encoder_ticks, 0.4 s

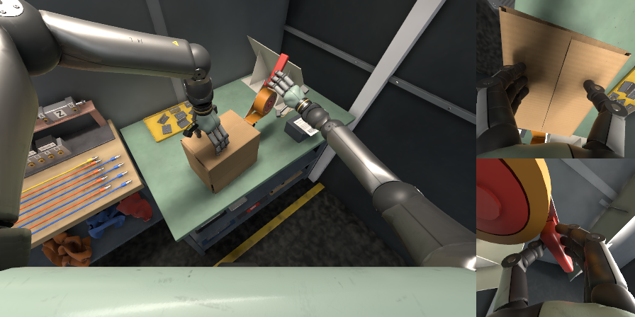R joints 40 28 -39 63 -8 23 10, 821 -149 298, 78 61 14, -42 35 84, 17, tips 0 -21 145, 23 8 145, 0 14 146, -23 20 147. L joints 108 16 -125 86 -61 20 33, 579 103 211, -2 -1 -100, 60 80 -2, 93, tips 0 57 145, 23 -54 147, 0 -54 147, -23 -54 146. Torso joints 834. Base. Head 0 55. Camera 127 -2 750, 57 0 -82, 0 -100 0
2504,2364,1599,2765,1958,2311,2159,17,0,-21,145,23,8,145,0,14,146,-23,20,147,3275,2226,625,3025,1359,2279,2426,93,0,57,145,23,-54,147,0,-54,147,-23,-54,146,834,0,0,2048,2048,2674

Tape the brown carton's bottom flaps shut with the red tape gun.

2508,2389,1588,2821,1978,2263,2110,1,0,15,126,23,5,144,0,-1,139,-23,-9,134,3264,2225,621,3015,1366,2285,2417,78,0,52,145,23,-54,147,0,-55,147,-23,-51,147,834,0,0,2048,2048,2675
